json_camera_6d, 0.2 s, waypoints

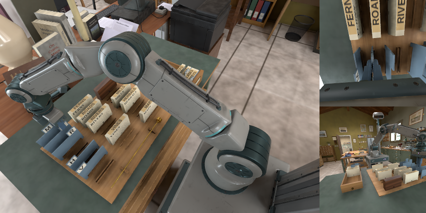R -394 78 686, 2 59 81, 86 41 -32, 3. Base. Camera 697, -2 -59 -81
{"arm": {"position": [-0.394, 0.078, 0.686], "rotation": [0.517, -0.700, 0.493, 0.856, 0.406, -0.321], "gripper": 0.003}, "base": [0.000, 0.000, 0.000]}

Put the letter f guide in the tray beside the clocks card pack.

{"arm": {"position": [-0.395, 0.076, 0.683], "rotation": [0.517, -0.699, 0.494, 0.856, 0.406, -0.321], "gripper": 0.000}, "base": [0.000, 0.000, 0.000]}
